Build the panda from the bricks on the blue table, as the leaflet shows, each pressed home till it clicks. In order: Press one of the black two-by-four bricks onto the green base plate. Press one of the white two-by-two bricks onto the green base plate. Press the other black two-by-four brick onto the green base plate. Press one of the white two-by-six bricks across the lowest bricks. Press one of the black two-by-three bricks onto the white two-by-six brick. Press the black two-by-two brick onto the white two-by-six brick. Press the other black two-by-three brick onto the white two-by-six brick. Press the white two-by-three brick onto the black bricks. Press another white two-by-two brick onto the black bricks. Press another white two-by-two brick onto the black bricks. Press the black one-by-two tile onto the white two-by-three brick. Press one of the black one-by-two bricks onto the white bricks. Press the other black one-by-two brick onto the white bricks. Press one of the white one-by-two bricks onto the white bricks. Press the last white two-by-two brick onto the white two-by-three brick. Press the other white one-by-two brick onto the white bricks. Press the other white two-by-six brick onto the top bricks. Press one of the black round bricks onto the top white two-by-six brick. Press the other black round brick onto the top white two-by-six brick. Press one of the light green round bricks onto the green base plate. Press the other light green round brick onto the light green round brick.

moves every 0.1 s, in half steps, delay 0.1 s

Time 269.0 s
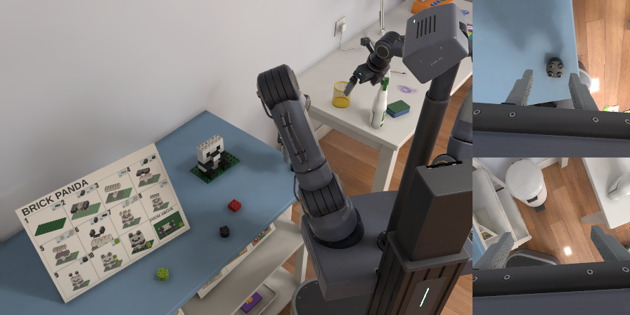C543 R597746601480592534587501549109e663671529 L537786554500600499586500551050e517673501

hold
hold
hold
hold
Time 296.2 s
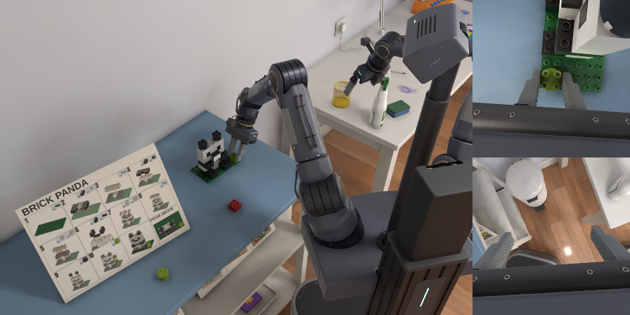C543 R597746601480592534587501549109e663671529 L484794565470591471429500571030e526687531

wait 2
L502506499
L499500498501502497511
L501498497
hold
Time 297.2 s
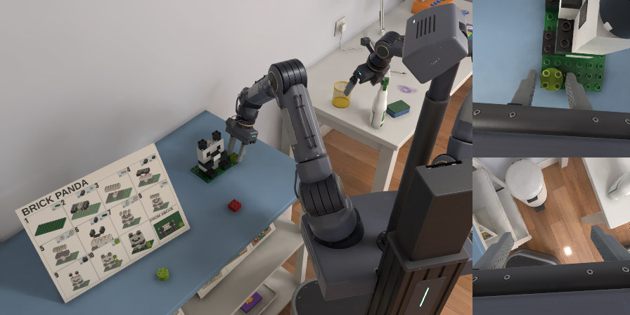C543 R597746601480592534587501549109e663671529 L484793565471591471430500571041e526686530

L501442497499512498500
L503424489498526494500
L506416467495542491500
L509420441495552489503
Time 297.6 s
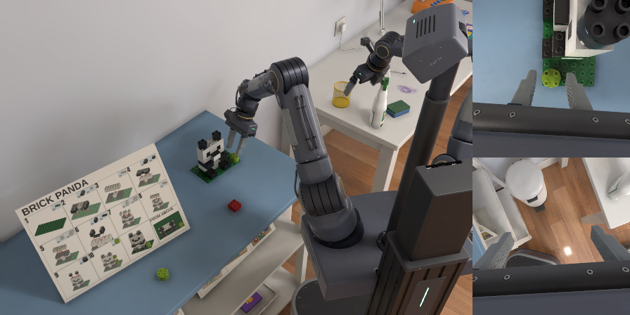C543 R597746601480592533587501549109e663671529 L484781564470592474440503580041e525677518

L512444412495556489500
L514470391495556489500
L517494380495554489500
L518506377495548489500
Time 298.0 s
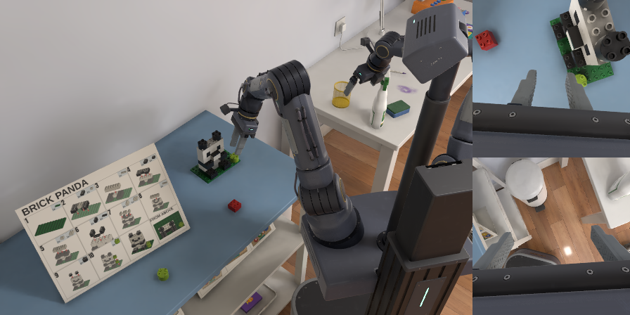C543 R597746601480592533587501549109e663671529 L486771548469593483472508596041e523670498

L519512373495548489500
L519512373495546489500
L518512377495546489500
L514512376495546489500
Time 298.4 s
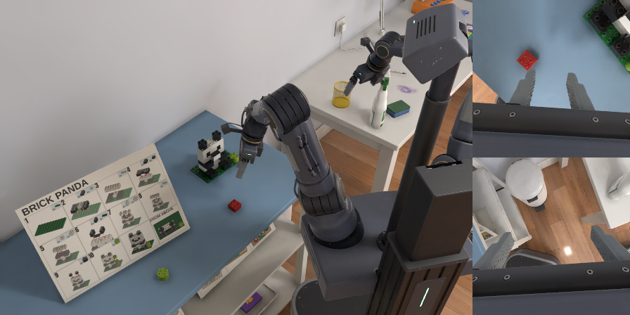C543 R597746601480592533587501549109e663671529 L490773522471595490508512599044e520668468

L503512375495548489500
L488512376495552489503
L463514382493554490500
L443514390493552490500
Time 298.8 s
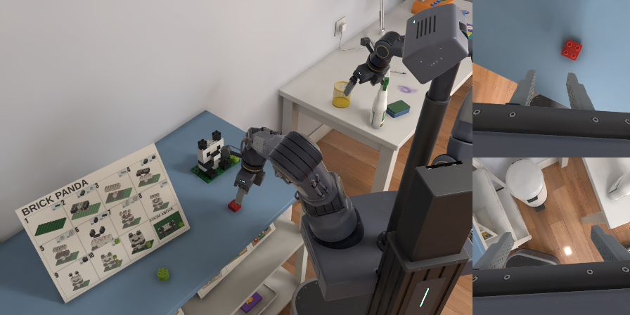C543 R597746601480592533587501549109e663672529 L490776497476597497543513589044e524678435

L422512403493550490500e513556427
L408510413495550489500e489556445
L400510420493548490500e469552460
L398510421493546492500e459552469
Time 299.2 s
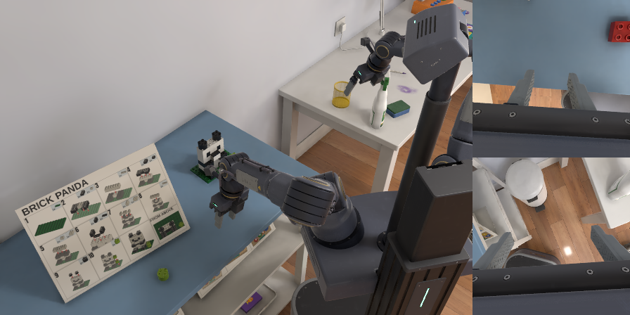C543 R597746601480592533587501549109e663672529 L476779477484599502574511566047e528691417

L396510421493546492500e450554476
L398510423493546492503e447556483
L396510423493550492500
L401510426495550491500
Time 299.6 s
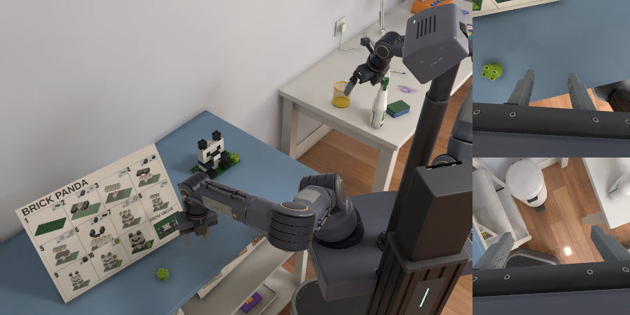C543 R597746601480592534587501549109e663671529 L455782461492600502593507537047e518703411

L413510435495544491500
L429512447494536494500
L453512464495522497500
L469510476497512499500
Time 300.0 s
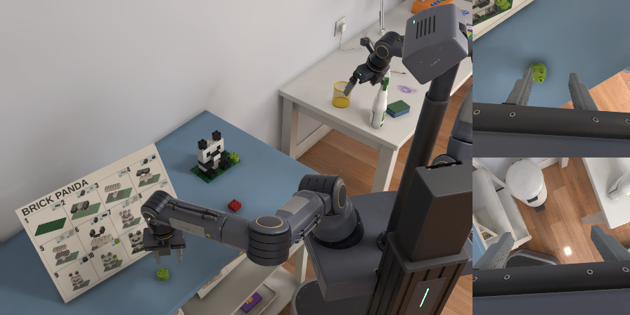C543 R596746601480592534587501549109e663671529 L438785448500600501600500505050e506714411

L486504488
hold
L500498500499500503500
hold
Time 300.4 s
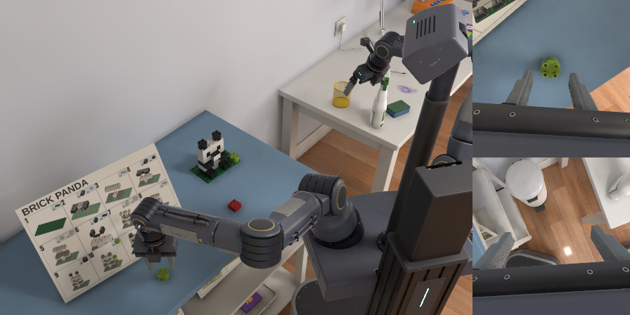C543 R597746601480592534587501549109e663671529 L434787445501600500600499499050e503716412

hold
L499508498
L499522498
L502530499
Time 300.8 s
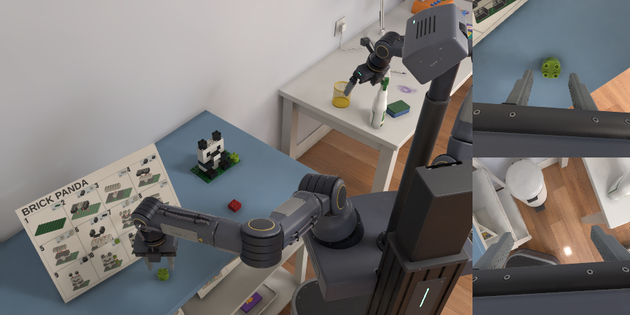C543 R597746601480592534587501549109e663671529 L433788445500600500600500499050e503716412

L502532499
L502528499e496522493
L502522499
L503512501
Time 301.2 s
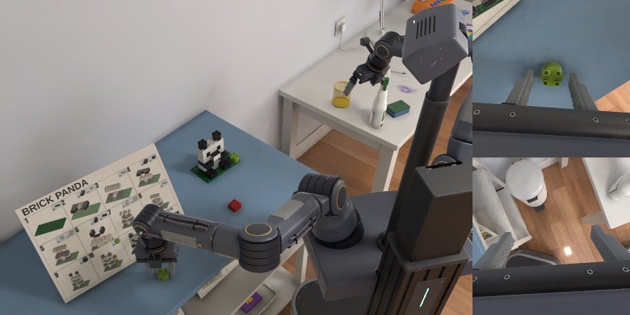C543 R597746601480592534587501549109e663671529 L433795445500600500600500499050e502720411

L502502499500500500460
L500498500500500500460
L500498500500500500460
hold
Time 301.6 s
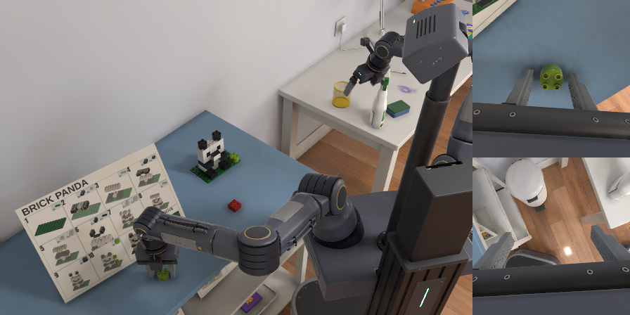C543 R597746601480592534587501549109e663671529 L433796445500600500600500499050e502721411

hold
L502498499501500502462
hold
hold
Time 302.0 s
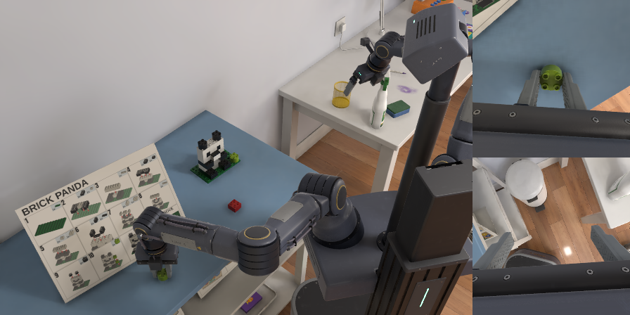C543 R597746601480592534587501549109e663671529 L433796445500600500600500499030e502721411

L502496499
L503482501
L507466508500502500500
L516452533500506500500
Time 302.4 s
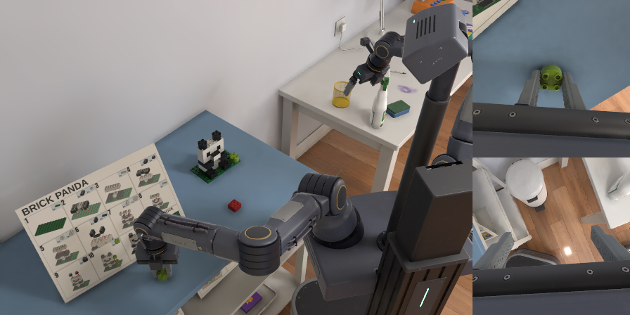C543 R596746601480592534587500549109e663671529 L433794445500600500600500499030e503719411

L527446559500510500500
L536446583500514500500
L544448601499518498500
L548454607499518498500e484470530
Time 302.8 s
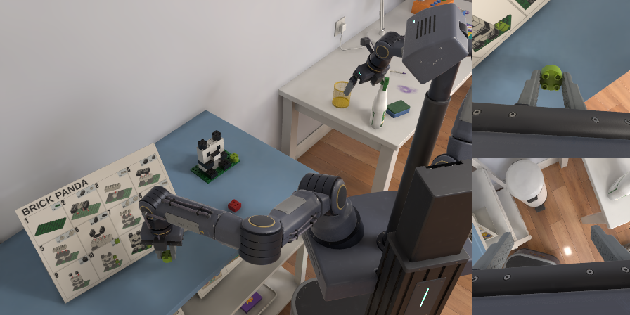C543 R597746601480592534587501549109e663671529 L438785456499600500600501493030e503713414

L549456610502516499500
L549456608502516499500
L547456611502516499500
L547456611500516500500
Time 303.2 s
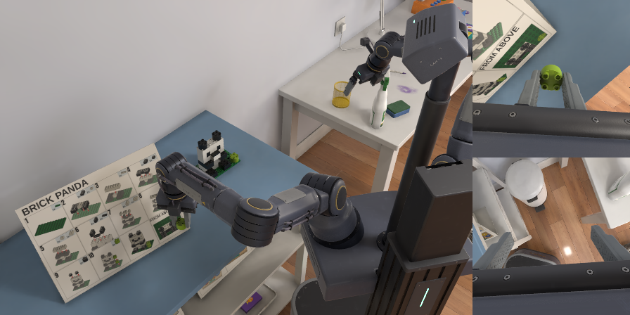C543 R597746601480592534587500549109e663671529 L448776479500600500598500481030e500706421

L549456608500516500500e469474556
L549456608502516499500e468478558
L548456607502516499500e470478566
L548456607502516499500e473474573
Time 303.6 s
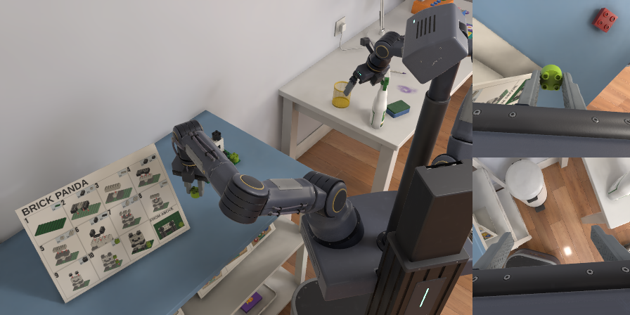C543 R597746601480592534587500549109e663671529 L457767502500600500595500469030e493700433

L549456608500516500500e473476580
L549456608500516500500
L549456608502514499500
L549456608502514499500
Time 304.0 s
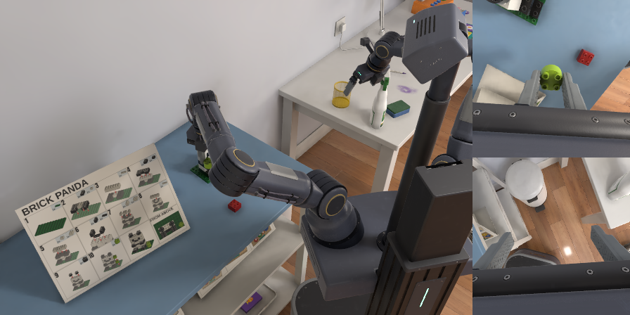C543 R597746601480592534587500549109e663671529 L467758525500600499591500458030e488695450

L549456610502516499500
L549464608502518499500e475510600
L548476607503520501500e471524603
L544516600501522502500
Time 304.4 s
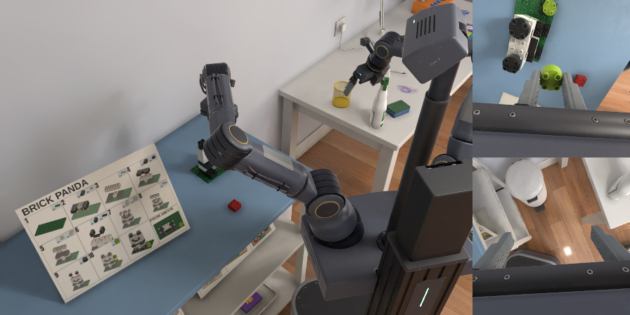C543 R597746601480592534587501549109e663671529 L476750548500600500586499448030e484693470

L536558583501524502500
L524594551502522499500
L513612523502520499500
L506610505502516499500
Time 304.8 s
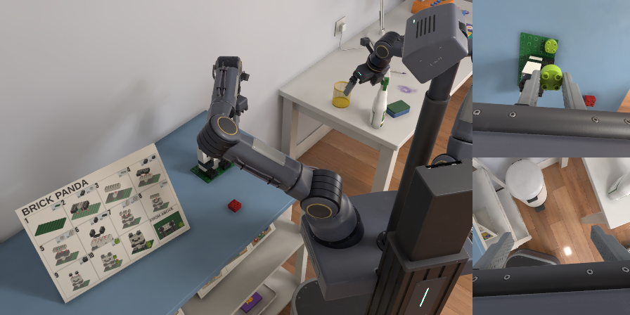C543 R597746601480592534587501549109e663671529 L484760565500600499576500435030e477702487

L502594499502512499500
L501568497
L501542497
L502516499
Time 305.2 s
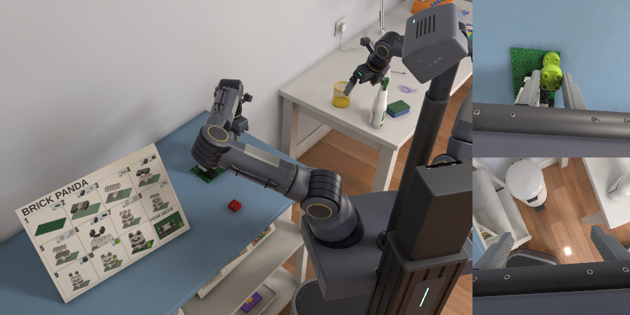C543 R597746601480592534587501549109e663671529 L484780566500600500570500429030e473712489

hold
hold
hold
L503504497
L503510497
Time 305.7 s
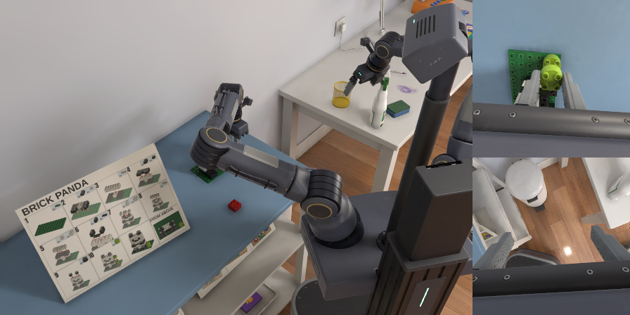C543 R597746601480592534587501549109e663671529 L484782566500600500570500429030e472713489

L501518497
L501520497
L501520497
L502518499
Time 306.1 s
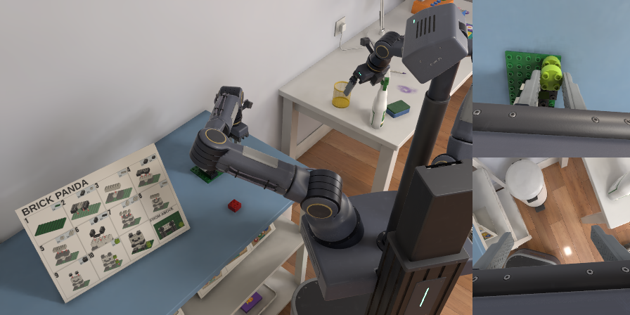C543 R597746601480592534587501549109e663671529 L484786566500600500571500429030e471714489

L502512499
L504506501
L502502499
L499500498
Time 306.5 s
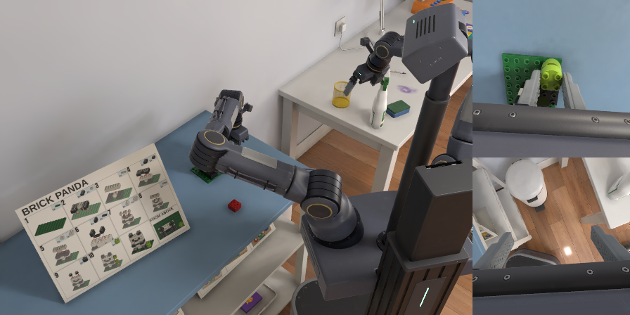C543 R597746601480592534587501549109e663671529 L484789566500600500571500429030e471716490

L499498496
L503498495
L503500497
L502502499
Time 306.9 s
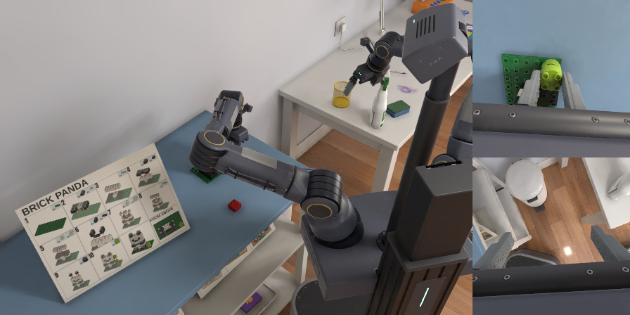C543 R597746601480592534587501549109e663671529 L484789565500600500570500429030e471716489

L503512501
L503520501
L502520499
L502516499
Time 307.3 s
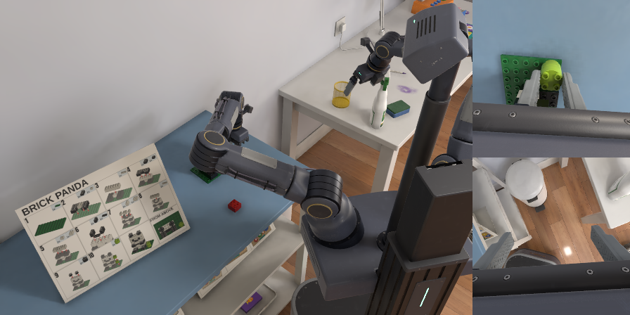C543 R597746601480592534587501549109e663671529 L484790566500600500570500429030e471717490

hold
hold
L502506499
L501500497500500500511
L501498497
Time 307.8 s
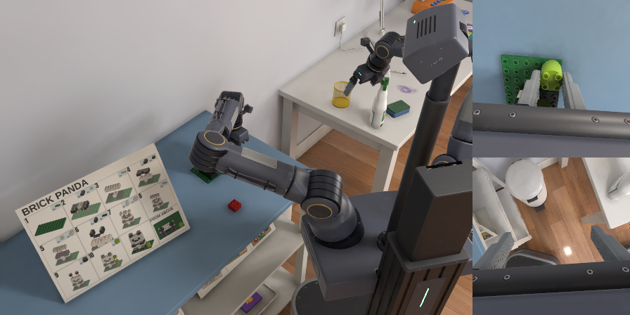C543 R597747601480592533587501549109e663671529 L484790566500600500570500429030e471717490

hold
hold
L502494499
L502480499
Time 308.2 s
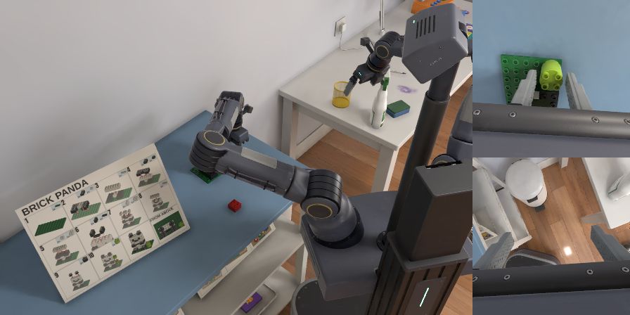C543 R597746601480592534587501549109e663671529 L484790566500600500570500429041e471716490

L504462499502498499505
L515444495506488500500
L532434490510474499509
L552436486515456500500
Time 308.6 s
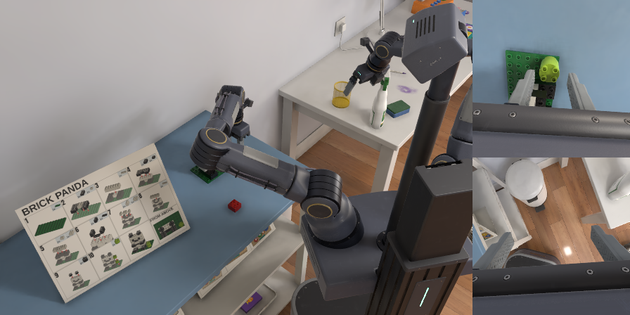C543 R596746601480592534587501549109e663671529 L486782565500600503574502433053e472713488

L564442482518444498510
L571444478520440498500
L573442471522440497509
L553442462522438497500
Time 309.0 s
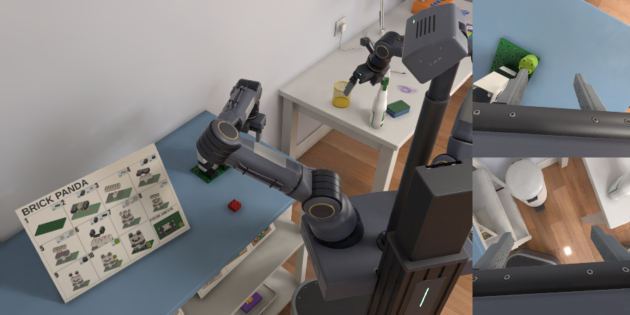C543 R597746601480592533587501549109e663671529 L499770561497599516594508467072e479699479

L524444457520438498509
L490446453520442498500e549464416
L466450450520446498510e523500411
L446454448520444496500e507520410
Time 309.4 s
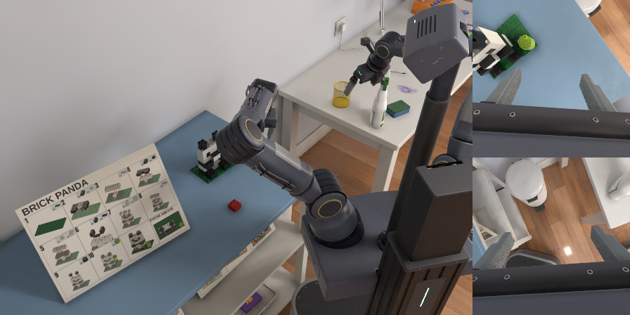C543 R597746601480592533587501549109e663671529 L502758553489595528599509511090e492685464

L438460450520442498507e508524420
L441480458518444498500e509520434
L451504463518448498500e514512452
L469522476513464500500e513502475
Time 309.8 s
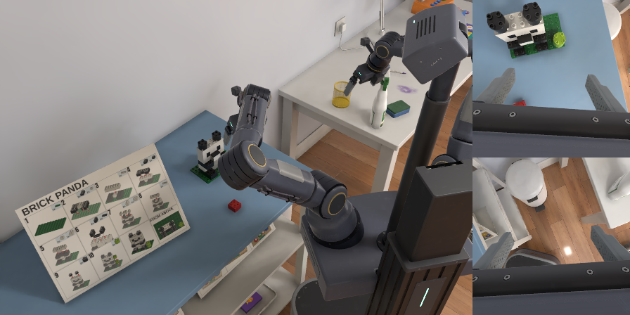C543 R597746601480592533587501549109e663672529 L490753543478591534587502550100e494690447

L488528489504484501500
L499522496
L502510499
hold
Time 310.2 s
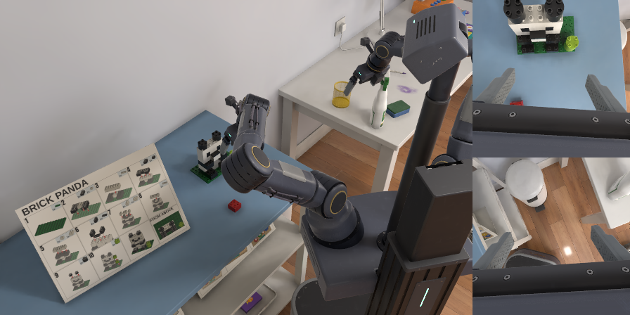C543 R597746601480592533587501549109e663671529 L487758541474590535580500560100e496689444

hold
hold
hold
hold
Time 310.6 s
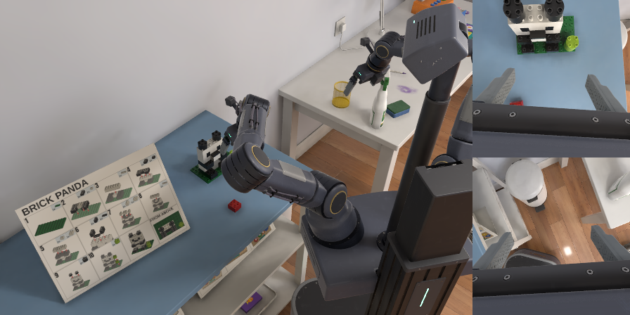C543 R597746601480592534587501549109e663671529 L487758541474590535580500560100e496689445

hold
hold
hold
hold
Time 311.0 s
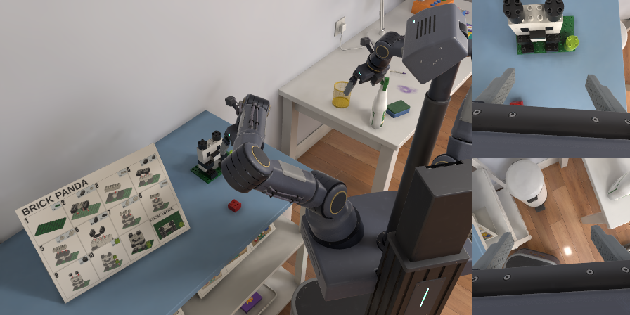C543 R597746601480592534587501549109e663671529 L487758541474590535580500560100e496689445

done
